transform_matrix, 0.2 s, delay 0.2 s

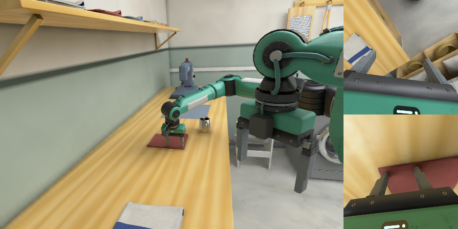R 433 -695 19, -18 -18 -97, 70 -71 1, 60. L 606 -81 285, 0 0 -100, 0 100 0, 110. Camera 928 113 522, -48 -81 -34, -85 53 -5
right matrix: 0.687 0.705 -0.177 0.433 0.680 -0.709 -0.184 -0.695 -0.256 0.006 -0.967 0.019; gripper: 0.060
left matrix: -1.000 -0.001 -0.002 0.606 -0.001 1.000 0.002 -0.081 0.002 0.002 -1.000 0.285; gripper: 0.110

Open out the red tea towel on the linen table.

right matrix: 0.686 0.705 -0.182 0.439 0.682 -0.709 -0.176 -0.701 -0.253 -0.004 -0.967 0.018; gripper: 0.050
left matrix: -1.000 -0.001 -0.001 0.606 -0.001 1.000 0.001 -0.081 0.001 0.001 -1.000 0.285
